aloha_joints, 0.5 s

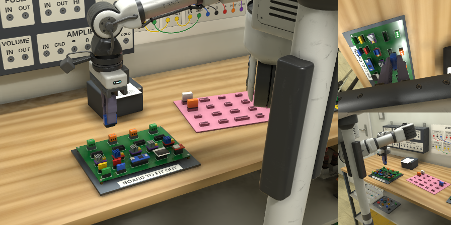R joints 54 103 -98 121 -83 77 -9, 653 39 104, 0 0 -100, 96 -27 0, 11. Torso joints 610. Base. Camera -144 604 628, 64 -61 -47, -68 -73 2
[0.946, 1.792, -1.707, 2.117, -1.452, 1.344, -0.156, 0.10, 0.610, 0.000, 0.000, 0.000]

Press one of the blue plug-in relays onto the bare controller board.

[0.825, 1.752, -1.766, 2.110, -1.515, 1.307, -0.057, 0.00, 0.610, 0.000, 0.000, 0.000]
